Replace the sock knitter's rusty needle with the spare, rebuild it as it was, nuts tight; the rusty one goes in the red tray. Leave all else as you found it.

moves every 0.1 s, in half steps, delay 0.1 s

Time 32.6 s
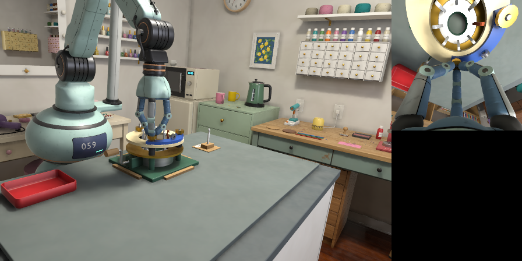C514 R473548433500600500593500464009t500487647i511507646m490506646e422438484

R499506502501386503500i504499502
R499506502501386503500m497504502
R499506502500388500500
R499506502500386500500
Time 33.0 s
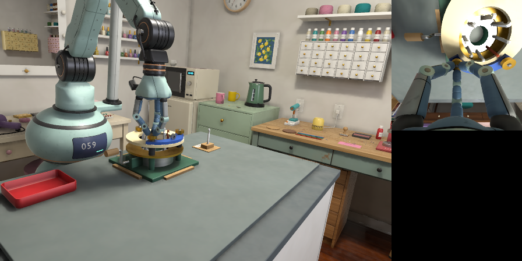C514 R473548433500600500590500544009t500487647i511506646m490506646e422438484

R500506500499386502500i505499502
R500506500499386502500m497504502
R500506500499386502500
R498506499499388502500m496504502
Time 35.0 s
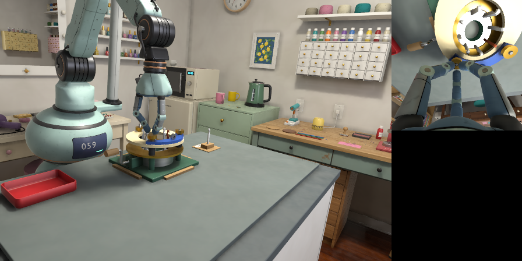C514 R473547433499600500600501503010t500487647i511507647m488507647e422438485

R500498500501612498500
R500500500501612498500
R498500499500610500500
R500500500500610500500
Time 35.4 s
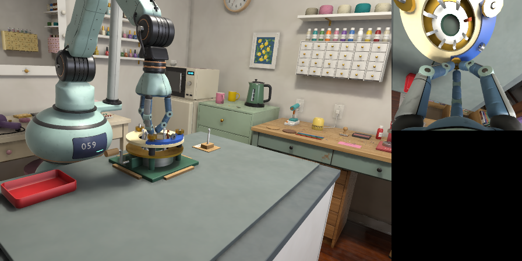C514 R473547433500600500569500428010t500487647i511507647m488507647e421438485

R500500500500610500500
R500500500500612500500
R500500500500612500500
R500500500500612500500
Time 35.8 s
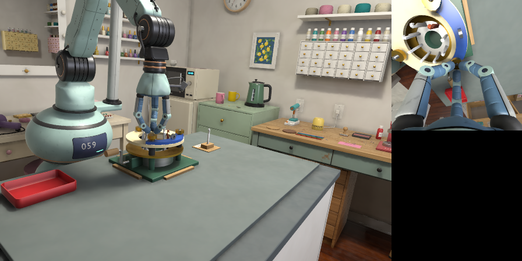C514 R473547433500600500493500400010t500487647i511507647m488507647e421438485

R500500500500610500500
R500500500501610498500
R500500500501610498500
R500500500500612500500
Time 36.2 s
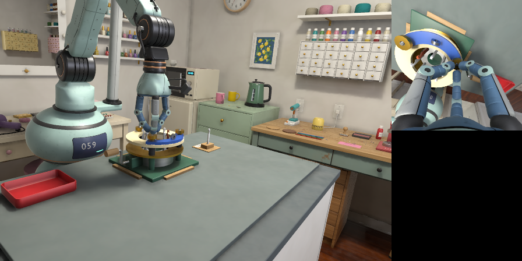C514 R473547433500600500422500437010t500487647i511507647m488507647e421438485

R500500500500610500500
R500500500500602500500
R500500500500564500500
R500502500500522500500
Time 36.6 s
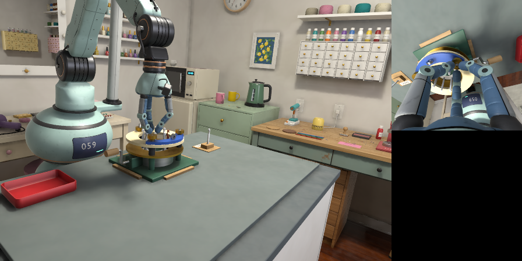C514 R473546433500600500400500508010t500487647i511507647m488507647e421438485

hold
hold
R500508500
R500516500500492500500
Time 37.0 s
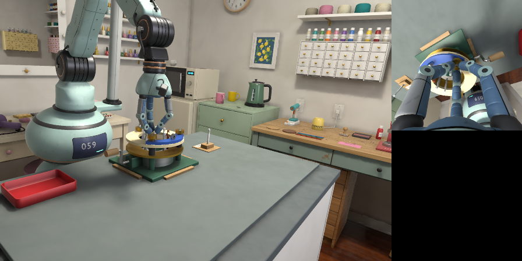C514 R473547433500600500401500512010t500487647i511507647m488507647e421438485

R500514500500454500500
R500508500499414502500
R500506500499394502500
R500506500500390500500m501502501
